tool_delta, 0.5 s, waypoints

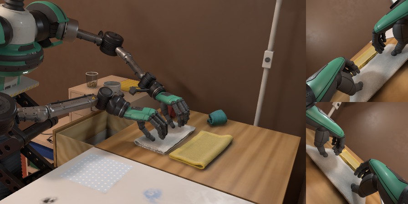R 45 464 988, 49 86 -9, 85 -50 -15, 25, tips 15 28 124, 21 68 125, 4 68 125, -12 69 122, -27 71 109. L 118 464 1100, 35 87 -35, -60 50 63, 26, tips 15 -28 124, 21 -68 125, 4 -69 125, -12 -69 121, -28 -71 109. Base. Camera 670, 2 33 94, 100 -7 0

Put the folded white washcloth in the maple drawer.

R511477488500500500506t500494500i500500500m500500500l500500500 L507526487500500500506t501506501r500500500l500500500 B500500500
